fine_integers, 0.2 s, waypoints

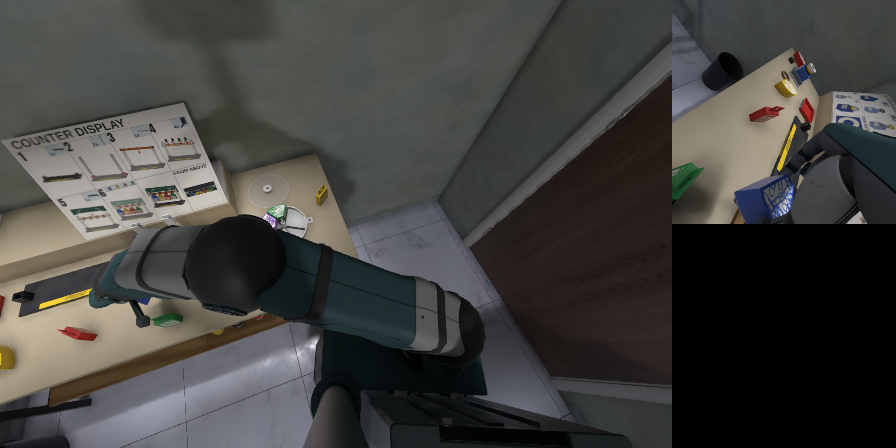R 135 693 147, 29 9 -95, -28 96 1, 30, tips 15 15 124, 15 75 126, 6 44 63. Base. Head 2 62. Camera 4 176 804, 47 2 -88, 4 -100 0
13468,69260,14653,-3919,28059,734,2970,1519,1494,12441,1530,7544,12568,636,4385,6295,0,0,0,415,10808

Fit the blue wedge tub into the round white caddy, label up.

16673,64389,14653,-3219,28141,497,1493,1606,2534,12334,1618,6565,12441,634,4387,6286,5,0,-5,415,10670
